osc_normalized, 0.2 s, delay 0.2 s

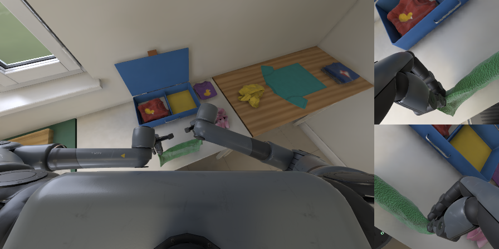R 361 -59 153, -41 -18 -89, 83 34 -45, 0, tips 16 35 124, 24 50 124, 6 51 125, -13 47 121. L 281 136 153, -41 -17 -90, -83 -34 44, 0, tips 17 -36 124, 24 -50 125, 6 -52 125, -13 -48 121. Base. Head 0 63. Camera 113 0 775, 45 0 -89, 0 -100 0

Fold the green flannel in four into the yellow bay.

[0.000, 0.000, 0.000, 0.000, 0.000, 0.000, 1.00, 0.000, 0.000, 0.000, 0.000, 0.000, 0.000, 0.000, 0.000, 0.000, 0.000, 0.000, 0.000, 0.000, 0.000, 0.000, 0.000, 0.000, 0.000, 1.00, 0.000, 0.000, 0.000, 0.000, 0.000, 0.000, 0.000, 0.000, 0.000, 0.000, 0.000, 0.000, 0.000, 0.000, 0.000, 0.000, 0.000]
